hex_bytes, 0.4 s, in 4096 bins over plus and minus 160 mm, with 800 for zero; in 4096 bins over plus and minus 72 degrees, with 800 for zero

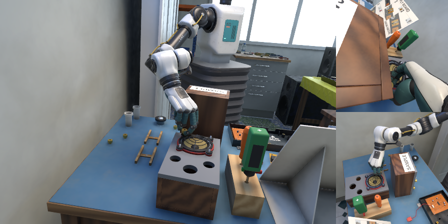R 74 319 674, -1 100 1, 68 1 -74, 19, tips 16 30 124, 24 64 125, 6 64 125, -10 42 61, -22 40 55. Base. Camera 456, 2 36 93, 100 -7 0

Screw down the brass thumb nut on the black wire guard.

7F48108027FD80251CCA57F37FA8028008008008008008008017EC8187FE7FE814800800800
